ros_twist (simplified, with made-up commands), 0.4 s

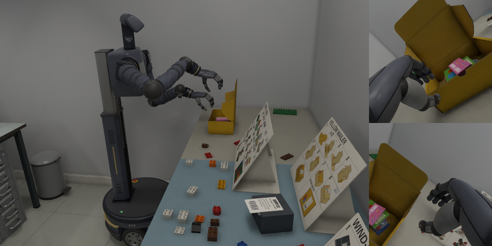R 556 -168 297, 29 14 -95, 95 5 30, 47, tips 15 15 125, 21 76 125, 4 77 125, -12 77 121, -27 78 109. L 517 50 113, 52 -10 -85, -83 17 -53, 33, tips 15 -23 124, 21 -71 125, 4 -71 125, -13 -72 121, -27 -73 109. Base. Camera 547 -1837 726, -9 93 -36, 100 8 -5

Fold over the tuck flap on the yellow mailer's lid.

right_twist: {linear: {x: 0.125, y: 0.113, z: 0.125}, angular: {x: 0.19, y: -0.05, z: -0.21}}
right_gripper: {position: 0.037}
right_thumb: {thumb_x: 0.000, thumb_y: 0.007, thumb_z: 0.000}
right_index: {index_x: 0.000, index_y: -0.008, index_z: 0.000}
right_middle: {middle_x: 0.000, middle_y: -0.006, middle_z: 0.000}
right_ring: {ring_x: 0.000, ring_y: -0.007, ring_z: 0.000}
right_little: {little_x: 0.000, little_y: -0.007, little_z: 0.000}
left_twist: {linear: {x: 0.000, y: 0.000, z: 0.000}, angular: {x: 0.00, y: 0.00, z: 0.00}}
left_gripper: {position: 0.033}
left_thumb: {thumb_x: 0.000, thumb_y: 0.000, thumb_z: 0.000}
left_index: {index_x: 0.000, index_y: 0.000, index_z: 0.000}
left_middle: {middle_x: 0.000, middle_y: 0.000, middle_z: 0.000}
left_ring: {ring_x: 0.000, ring_y: 0.000, ring_z: 0.000}
left_little: {little_x: 0.000, little_y: 0.000, little_z: 0.000}
cmd_vel: {linear: {x: 0.000, y: 0.000}, angular: {z: 0.000}}
